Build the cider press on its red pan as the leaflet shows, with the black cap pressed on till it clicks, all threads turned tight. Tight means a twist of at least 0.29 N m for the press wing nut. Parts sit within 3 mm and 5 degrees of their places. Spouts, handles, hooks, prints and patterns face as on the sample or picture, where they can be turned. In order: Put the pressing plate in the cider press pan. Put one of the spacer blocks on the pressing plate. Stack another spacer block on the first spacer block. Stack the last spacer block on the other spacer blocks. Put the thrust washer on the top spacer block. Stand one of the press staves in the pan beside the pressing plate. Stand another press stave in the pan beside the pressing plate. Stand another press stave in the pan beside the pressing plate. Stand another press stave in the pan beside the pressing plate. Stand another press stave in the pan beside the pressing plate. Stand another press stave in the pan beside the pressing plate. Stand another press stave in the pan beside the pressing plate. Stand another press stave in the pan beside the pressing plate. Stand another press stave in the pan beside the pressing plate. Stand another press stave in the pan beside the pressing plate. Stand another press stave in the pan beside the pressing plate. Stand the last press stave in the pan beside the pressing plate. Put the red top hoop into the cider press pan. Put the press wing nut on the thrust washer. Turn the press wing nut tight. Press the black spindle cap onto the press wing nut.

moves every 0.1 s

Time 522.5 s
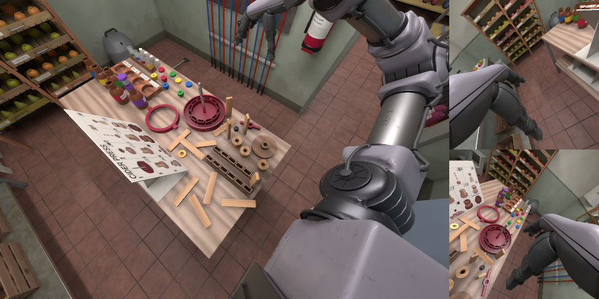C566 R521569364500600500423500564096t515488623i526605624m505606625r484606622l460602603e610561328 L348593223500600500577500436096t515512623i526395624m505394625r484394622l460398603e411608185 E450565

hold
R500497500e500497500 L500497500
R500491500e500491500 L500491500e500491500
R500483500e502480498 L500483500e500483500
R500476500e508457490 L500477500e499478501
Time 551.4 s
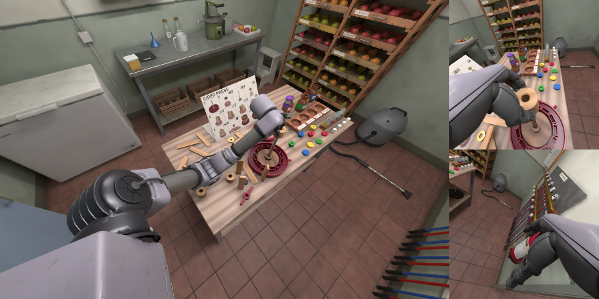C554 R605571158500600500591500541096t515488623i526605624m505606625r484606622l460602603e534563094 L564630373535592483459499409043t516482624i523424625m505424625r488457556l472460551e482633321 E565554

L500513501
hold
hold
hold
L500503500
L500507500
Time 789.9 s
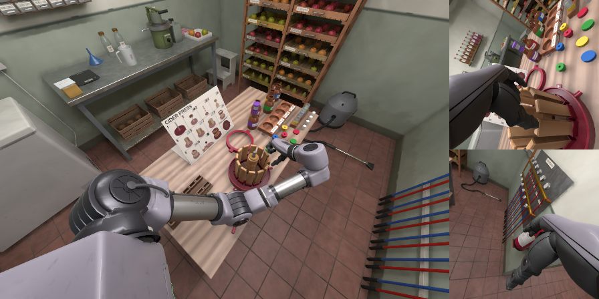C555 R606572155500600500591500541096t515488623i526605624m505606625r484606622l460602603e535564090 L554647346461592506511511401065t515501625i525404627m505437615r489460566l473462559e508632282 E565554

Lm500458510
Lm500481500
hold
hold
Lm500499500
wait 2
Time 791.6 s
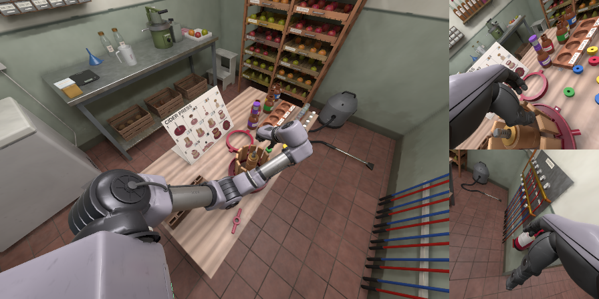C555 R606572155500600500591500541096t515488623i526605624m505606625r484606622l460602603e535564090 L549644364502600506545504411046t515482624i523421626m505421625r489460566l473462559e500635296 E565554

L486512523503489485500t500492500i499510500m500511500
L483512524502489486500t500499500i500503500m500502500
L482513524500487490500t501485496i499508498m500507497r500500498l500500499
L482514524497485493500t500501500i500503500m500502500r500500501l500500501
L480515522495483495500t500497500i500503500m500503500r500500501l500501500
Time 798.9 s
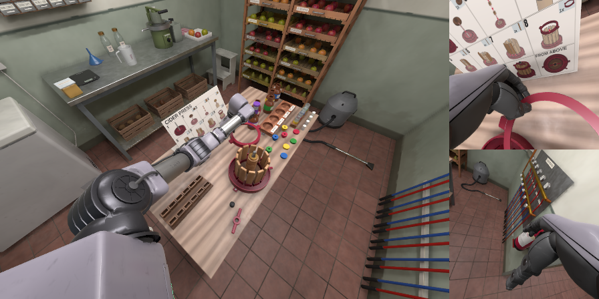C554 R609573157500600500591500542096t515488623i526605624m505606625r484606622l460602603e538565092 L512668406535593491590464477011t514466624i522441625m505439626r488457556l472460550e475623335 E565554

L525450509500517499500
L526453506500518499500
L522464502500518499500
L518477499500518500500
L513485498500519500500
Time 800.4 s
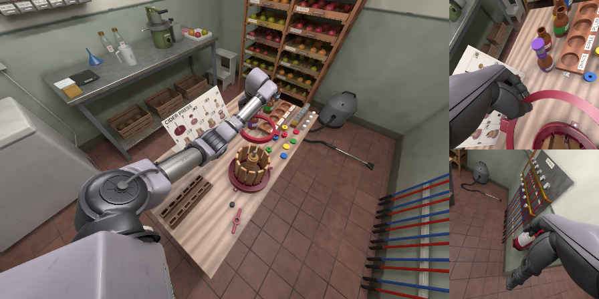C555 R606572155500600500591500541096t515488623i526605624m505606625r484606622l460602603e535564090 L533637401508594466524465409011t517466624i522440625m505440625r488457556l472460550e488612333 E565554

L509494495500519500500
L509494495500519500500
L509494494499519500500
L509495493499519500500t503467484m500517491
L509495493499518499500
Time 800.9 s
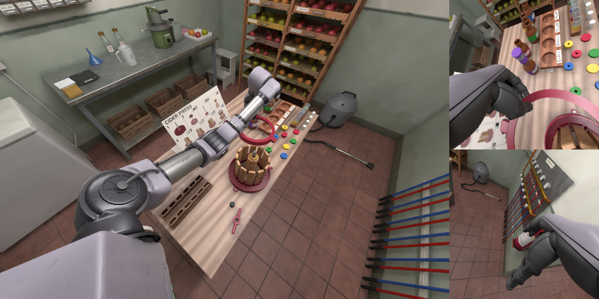C555 R606572155500600500591500541096t515488623i526605624m505606625r484606622l460602603e535564090 L538634397495594466490466407011t517466624i522440625m505440625r488457556l472460550e490612332 E565554

L509495493499518500500
L509495493499519500500
L509496492499519500500
L509496492499519500500
L511495490499519500500
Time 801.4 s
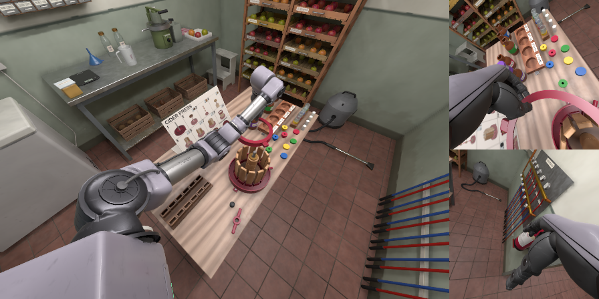C555 R606572155500600500591500541096t515488623i526605624m505606625r484606622l460602603e535564090 L542632393484594470458466416011t516466624i522440625m505440625r488457556l472460550e491612331 E565554

L513495488499519500500
L514496486499519500500
L514496485499519500500
L515496484499519501500
L516497482499519501500
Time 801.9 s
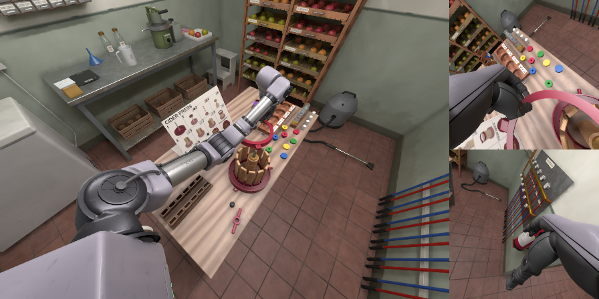C555 R606572155500600500591500541096t515488623i526605624m505606625r484606622l460602603e535564090 L549630386474594478431466436011t516466624i522440625m505440625r488457556l472460550e495612329 E565554

L515498482499518500500t503467484m500518490
L515498482500518500500
L514498482500517501500
L514498483499516501500
L512499485499514501500
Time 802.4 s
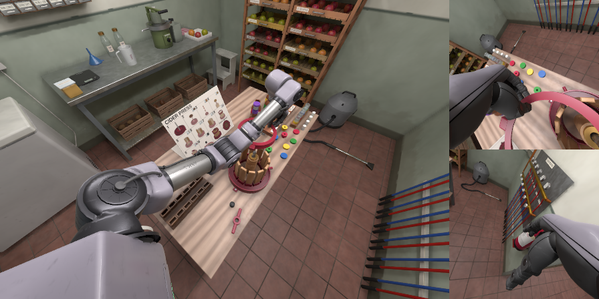C555 R606572155500600500591500541096t515488623i526605624m505606625r484606622l460602603e535564090 L557630376468594488414466462010t514465624i522440625m505440625r488457556l472460550e500612324 E565554

L511499486499513501500
L509500487500511500500
L508499489500509500500
L506500491500507501500
L505499494500505501500
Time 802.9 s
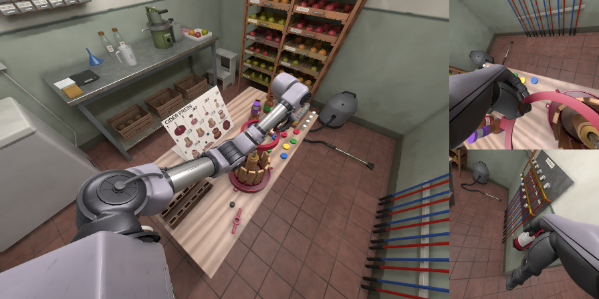C554 R609573157500600500591500542096t515488623i526605624m505606625r484606622l460602603e538565092 L564631372467594495408467480010t514466624i522441625m505440625r488457556l472460550e506613323 E565554

L503500496499504501500
L502499497
L501499499500501501500
hold
hold
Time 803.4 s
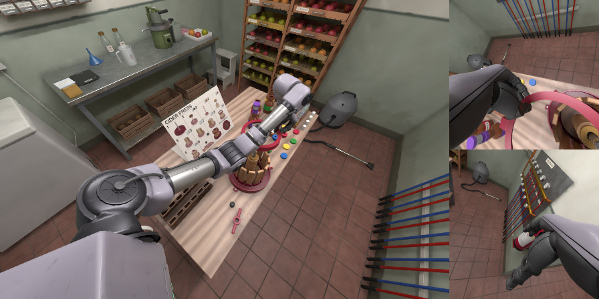C555 R606572155500600500591500541096t515488623i526605624m505606625r484606622l460602603e535564090 L562630369467594496407467484010t514466624i522441625m505440625r488457556l472460550e504612320 E565554

hold
hold
hold
L499499499
hold
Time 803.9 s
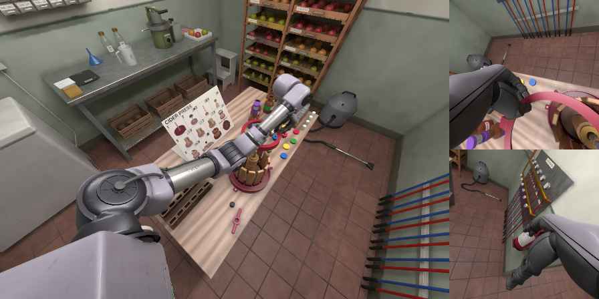C555 R606572155500600500591500541096t515488623i526605624m505606625r484606622l460602603e535564090 L562630369467594496407467484010t514465624i522441625m505440625r488457556l472460550e504613320 E565554

L500499500
hold
hold
B495498498
B484495493
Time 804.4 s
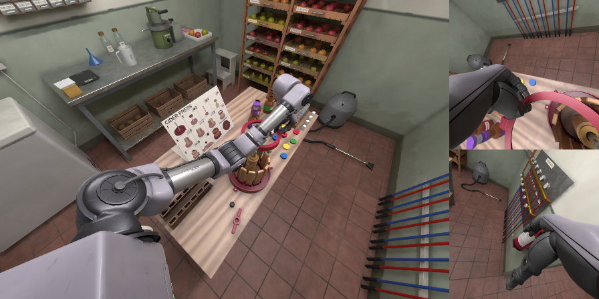C554 R609573156500600500591500542096t515488623i526605624m505606625r484606622l460602603e537565092 L564631371467594496407467483010t514466624i522441625m505440625r488457556l472460550e506614321 E565554

B469492486
B459490482
B459490482
Lt506467484i499514495 B467491486
B483495492
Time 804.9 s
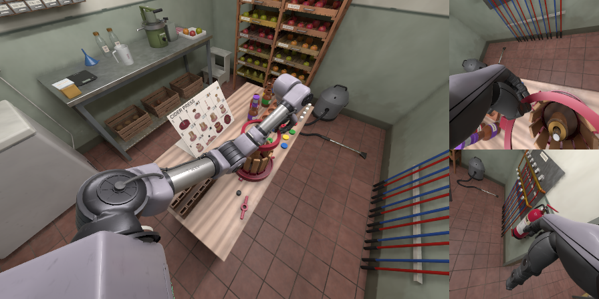C554 R609573159500600500591500541096t515488623i526605624m505606625r484606622l460602603e537564095 L566631373467594496407466484010t514465624i522441625m505440625r488457556l472460550e508613325 E565554

hold
hold
hold
hold
hold
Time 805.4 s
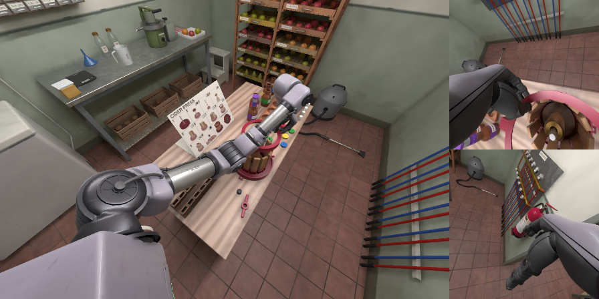C554 R607573157500600500591500541096t515488623i526605624m505606625r484606622l460602603e536565093 L563631371467594496407467484010t515465624i522440625m505440625r488457556l472460550e505614322 E565554

L500507500
L500515500500501500500
L499521500500501499500
L499521500500501499500
L499520500500501499500
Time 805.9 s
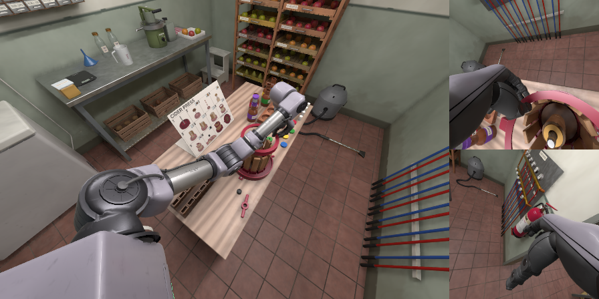C554 R607573157500600500591500541096t515488623i526605624m505606625r484606622l460602603e536565093 L563640371468595497406468485010t515465624i522440625m505440625r488457556l472460550e502618321 E565554

L499517500500501499500
L499514501
L500510501500500500500
L500506500
L500503500
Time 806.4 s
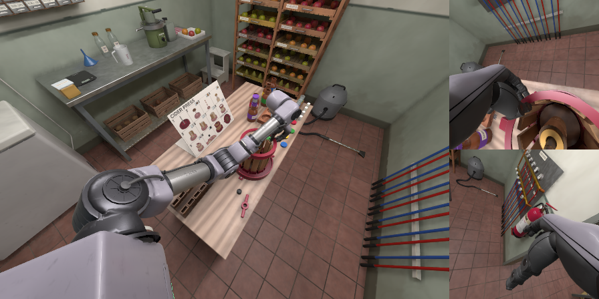C554 R607573157500600500591500541096t515488623i526605624m505606625r484606622l460602603e536565093 L563647371470595497406470486010t515465624i522440625m505440625r488457556l472460550e499622321 E565554

L500501500
hold
hold
hold
hold
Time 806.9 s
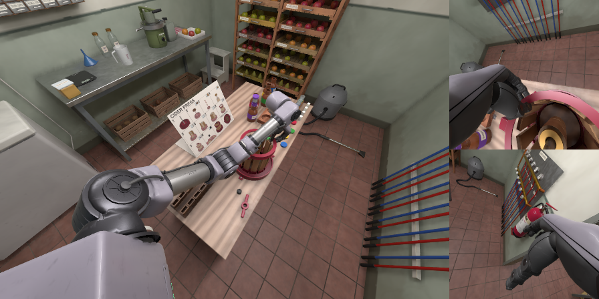C554 R607573157500600500591500541096t515488623i526605624m505606625r484606622l460602603e536565093 L563648371471596497406470485010t515465624i522440625m505440625r488457556l472460550e499622321 E565554

hold
L501499501
hold
hold
hold
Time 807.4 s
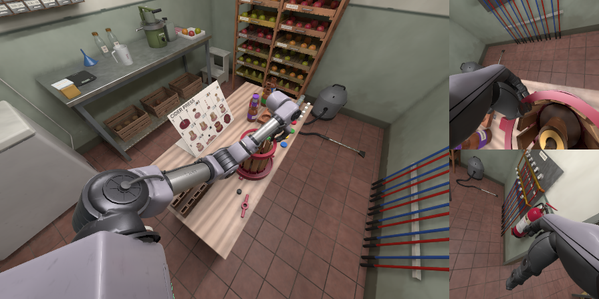C554 R607573157500600500591500541096t515488623i526605624m505606625r484606622l460602603e536565093 L563648371470595497406470485010t515465624i522440625m505440625r488457556l472460550e499622321 E565554

L500501500500501501500
L500503500
L500504500500501501500
L500505501
L500506501
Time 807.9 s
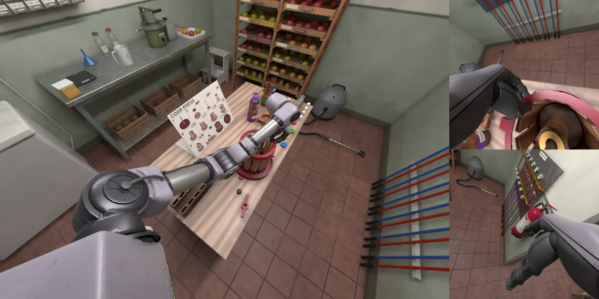C554 R607573157500600500591500541096t515488623i526605624m505606625r484606622l460602603e536565093 L563650371470595498405470487010t515465624i522440625m505440625r488457556l472460550e498623320 E565554

L500506500
L500505500
L501505500
L501505500
L500504500
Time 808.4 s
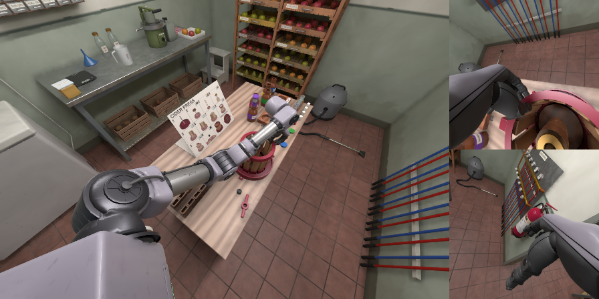C554 R607573157500600500591500541096t515488623i526605624m505606625r484606622l460602603e536565093 L563654371470595498405470487010t515465624i522440625m505440625r488457556l472460550e498624320 E565554

L500503500
L500502500
hold
hold
hold
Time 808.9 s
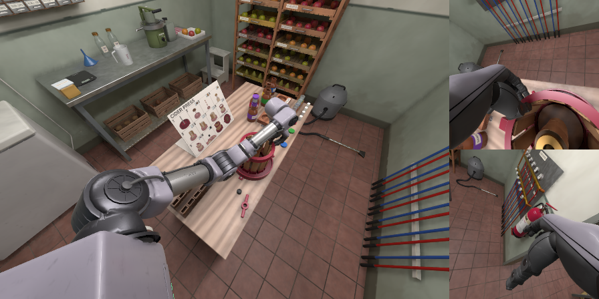C554 R607573157500600500591500541096t515488623i526605624m505606625r484606622l460602603e536565093 L563655371470595498405470487010t515465624i522440625m505440625r488457556l472460550e498624320 E565554

hold
L500499501
L500500501
hold
L500500500
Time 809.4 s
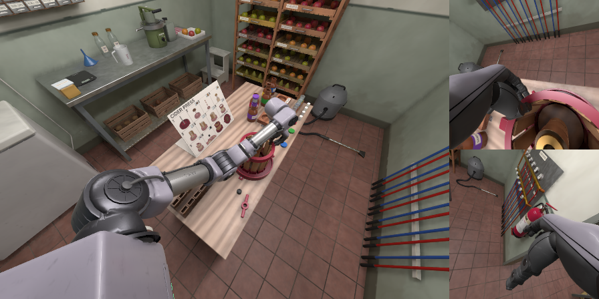C554 R607573157500600500591500541096t515488623i526605624m505606625r484606622l460602603e536565093 L563655371470595498405470487010t515465624i522440625m505440625r488457556l472460550e498624320 E565554

hold
L500500500
L500501500
L500501500
L500501500
hold
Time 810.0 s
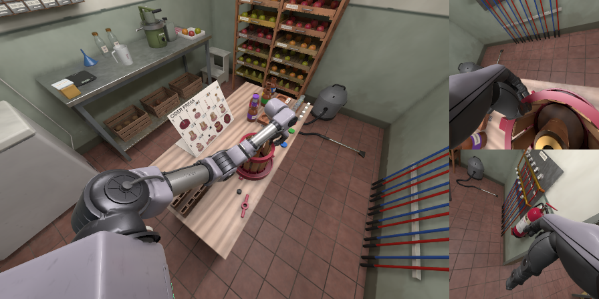C554 R607573157500600500591500541096t515488623i526605624m505606625r484606622l460602603e536565093 L563656371470595498405470487010t515465624i522440625m505440625r488457556l472460550e497625319 E565554

hold
hold
L500500500t502483494i499508497m500510496
Lt499500500i500501500m500501500
Lt500501500i500499500m500499500
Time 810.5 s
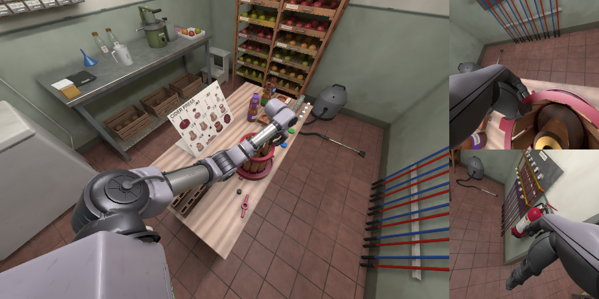C554 R607573157500600500591500541096t515488623i526605624m505606625r484606622l460602603e536565093 L563656371470595498405470487012t515467625i522440625m505440625r488457556l472460550e497625319 E565554

hold
Lt500499500i500499500m500498500
Lt500500499i500499500m500498500
Lt500504499i500495500m500495500
Lt500509499i501490500m500492500r500502505l500501504
Lt500512500i501488500m500490500r500503506
Lt500511501i501489500m500489500r500503507l500501504
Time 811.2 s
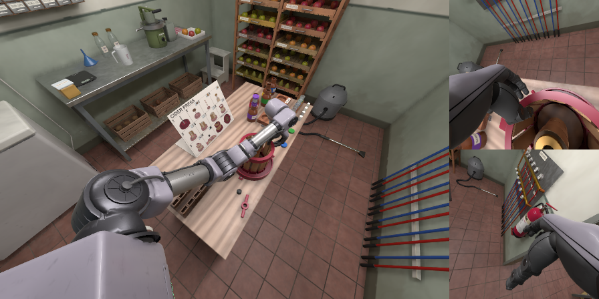C554 R607573157500600500591500541096t515488623i526605624m505606625r484606622l460602603e536565093 L563656371470595498406470487031t515476624i523429625m505431625r489459560l473461553e498624319 E565554

Lt500510501i501490500m500489500r500501505l500501505
Lt500507500r500500504
Li500497500l500501504
Lt500502500
hold
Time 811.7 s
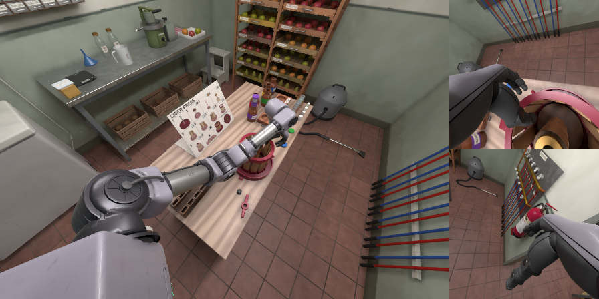C554 R607573157500600500591500541096t515488623i526605624m505606625r484606622l460602603e536565093 L563656371470595498406470487052t515487624i524420625m505420625r489460566l473462560e498624319 E565554

hold
hold
hold
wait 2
L500494500
L500482500
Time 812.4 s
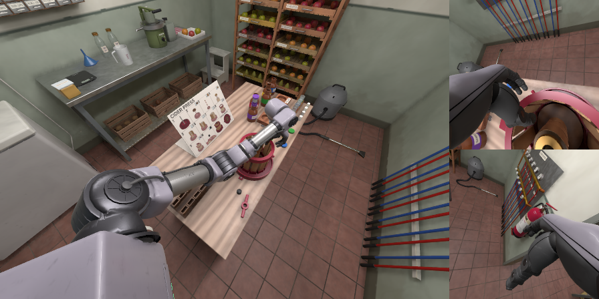C554 R607573157500600500591500541096t515488623i526605624m505606625r484606622l460602603e536565093 L563655371470595498406470487052t515487624i524420625m505420625r489460566l473463560e498624319 E565554

L498474492500501498500
L493474477500503496500
L488485462500504496500
L486500454500503496500
L485512450499502497500
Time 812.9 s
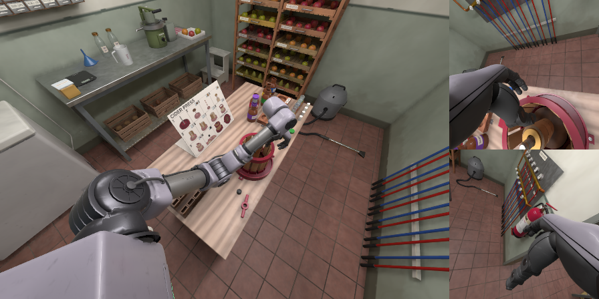C554 R607573157500600500591500541096t515488623i526605624m505606625r484606622l460602603e536565093 L559646357476597500403476491052t515487624i524420625m505420625r489460566l473463560e492633315 E565554

L484518449499502497500
L484519451499502497500
L481520451499502497500
L479521452499503497500
L478521455499503497500
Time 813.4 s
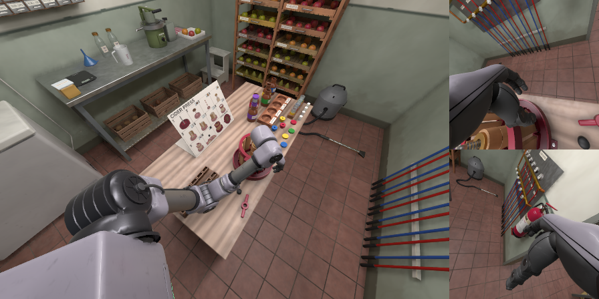C554 R607573157500600500591500541096t515488623i526605624m505606625r484606622l460602603e536565093 L549656331482598501402482495052t515487624i524420625m505420625r489460566l473463560e479649295 E565554

L476523457499503496500
L473525460499503495500
L470527463499504495500
L467529467499505494500
L468533472499505493500
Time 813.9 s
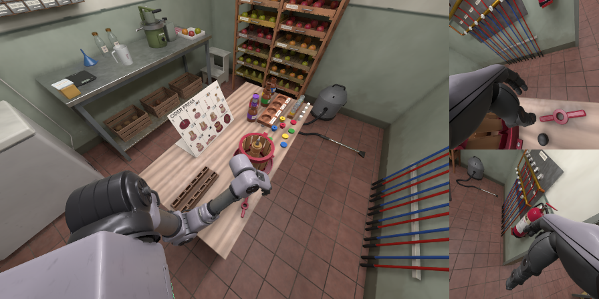C554 R607573157500600500591500541096t515488623i526605624m505606625r484606622l460602603e536565093 L534670310492600501400492502052t515487624i524420625m505420625r489460566l473463560e458658270 E565554

L472537479499504494500
L481535487500503495500
L491527494500502497500
L498516499
L500507500500501499500
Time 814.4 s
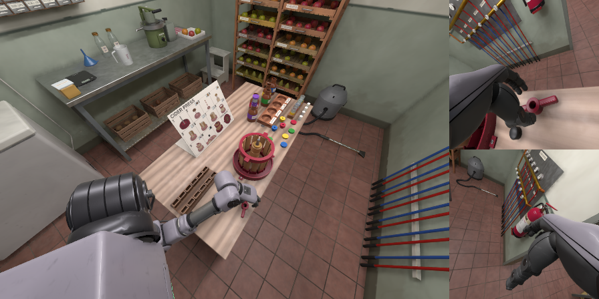C554 R607573157500600500591500541096t515488623i526605624m505606625r484606622l460602603e536565093 L526685303500600500400500507052t515487624i524420625m505420625r489460566l473463560e439657263 E565554

hold
hold
hold
L499507499t500496500i500503500m500504500
L499515498t500494500i500505500m500505500
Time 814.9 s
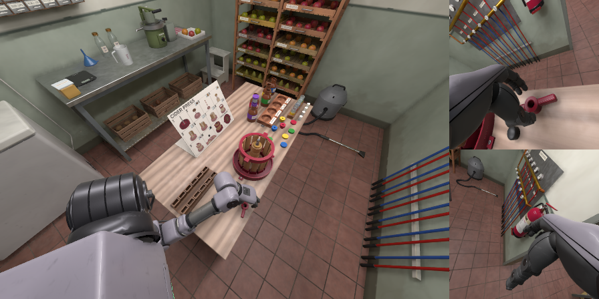C554 R607573157500600500591500541096t515488623i526605624m505606625r484606622l460602603e536565093 L526688303500600500400500507049t515485625i523421625m505422625r489460566l473463560e438657263 E565554

L499518498m500505500
L500515500t500495500i500505500m500505500
L500509500t500496500i500505500m500505500
Lt500496500i500505500m500505500
Lt500496500i500505500m500505500
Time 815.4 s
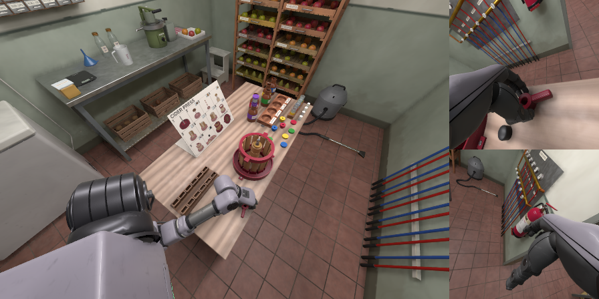C554 R607573157500600500591500541096t515488623i526605624m505606625r484606622l460602603e536565093 L526693303500600500400500507034t515478625i523429625m505430625r489460566l473463560e436657262 E565554

Lt500496500i500505500m500505500
Lt500495500i500505500m500505500
Lt500499500i500501500m500501500
Lt501484496i499507498m500507497r500500499l500500499
Lt503469489i499514496m500514494r500500497l500500497
Lt505460482i498519493m500519491
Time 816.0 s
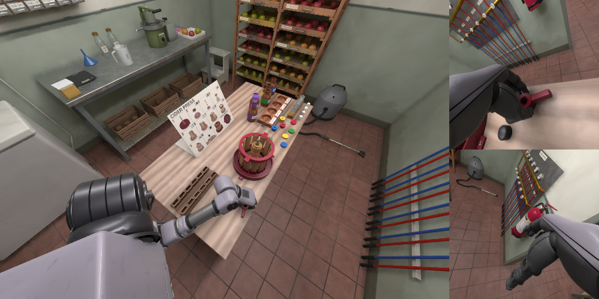C554 R607573157500600500591500541096t515488623i526605624m505606625r484606622l460602603e536565093 L526693303500600500400500507026t515474624i522433625m505433625r489460564l473462558e436657262 E565554

L500498500m500519491r500500497l500500497
L500489500t504461483i498521493m500521491r500500497l500500498
L501477502t504462483l500500498
L504463508500499500500r500500497l500500498
L507452515
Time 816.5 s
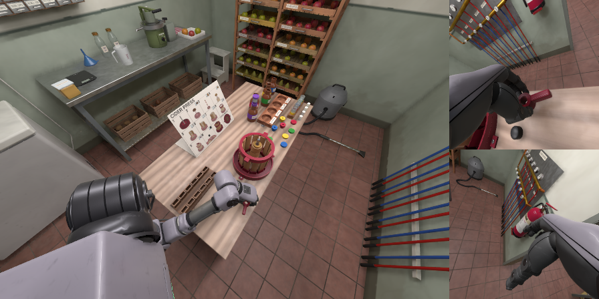C554 R607573157500600500591500541096t515488623i526605624m505606625r484606622l460602603e536565093 L526682305500600500400500507026t514473624i522433625m505433625r489460559l473462554e438657264 E565554

L510450522r500499497l500499498
L511453528500499500500
L512456531
L512458533r500499499l500499498
L511460535500499500500
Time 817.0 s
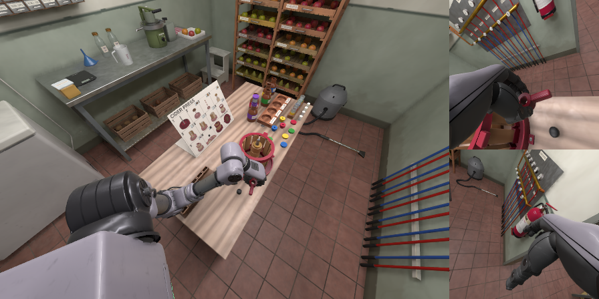C554 R607573157500600500591500541096t515488623i526605624m505606625r484606622l460602603e536565093 L533658320500600500400500505026t514473624i522433625m505432625r488459557l473461552e446655294 E565554

L510462538
L511464541t506462483m500522490r500498499l500499499
L510466542499499500500
L509469542
L509470544
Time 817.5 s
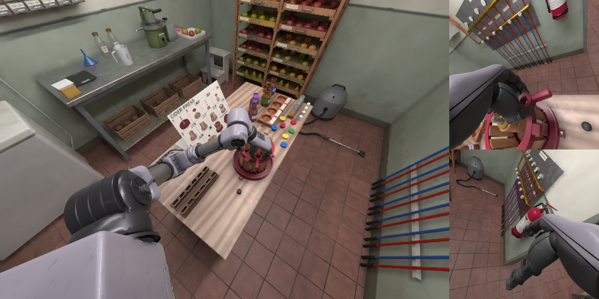C554 R607573157500600500591500541096t515488623i526605624m505606625r484606622l460602603e536565093 L538639343499600499400499504025t515474624i522433625m505433625r488457556l472460550e447636328 E565554

L508472545
L508476546501499499500
L507487546
L507498542500499500500
L504509526
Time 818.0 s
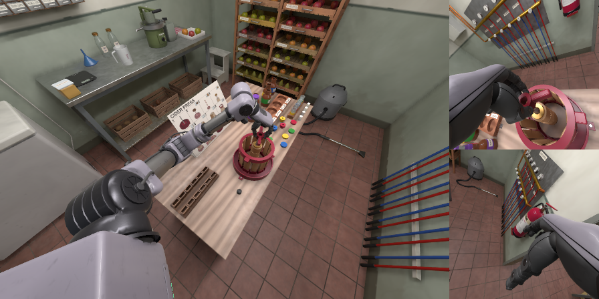C554 R607573157500600500591500541096t515488623i526605624m505606625r484606622l460602603e536565093 L542632367500600499400500503025t515474624i522433625m505433625r488457556l472460550e453624339 E565554

L502515510
L500512501
hold
hold
hold
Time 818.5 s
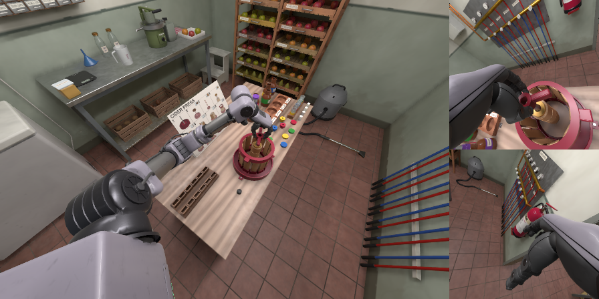C554 R607573157500600500591500541096t515488623i526605624m505606625r484606622l460602603e536565093 L542636368500600500400500503025t515474624i522433625m505433625r488457556l472460550e454625338 E565554

L500500499500501498500
L499502499499503497500
L499504500
L500506500
L500508500
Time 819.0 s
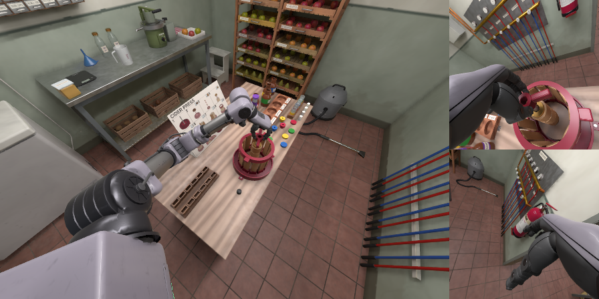C554 R607573157500600500591500541096t515488623i526605624m505606625r484606622l460602603e536565093 L542639367502600499400503505025t515474624i522433625m505433625r488457556l472460550e451625338 E565554

L500508500
L500507500
L500506500500501500500
L500503500500504500500
L500501500500508499500
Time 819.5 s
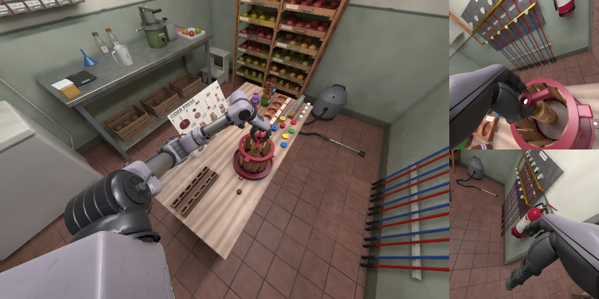C554 R607573157500600500591500541096t515488623i526605624m505606625r484606622l460602603e536565093 L542641367503600499400503509025t516474624i522433625m505433625r488457556l472460550e451626338 E565554

L500501500500513499500
L500501500500517500500
L500501500500519500500
L500501500500518500500t503462483m500521490
L500501500500518500500
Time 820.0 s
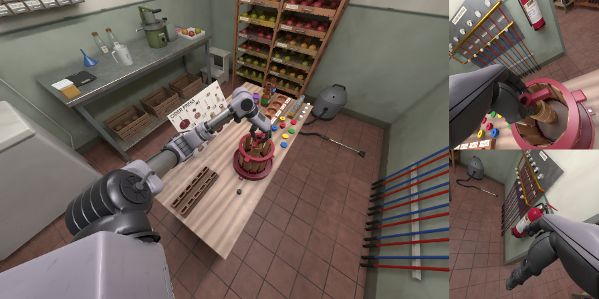C554 R607573157500600500591500541096t515488623i526605624m505606625r484606622l460602603e536565093 L541642367502600498408503540025t516473624i522433625m505433625r488457556l472460550e456624339 E565554

L500501500499518500500
L500501500499518500500
L500501500500518500500
L500501500500517500500
L501501500500516500500
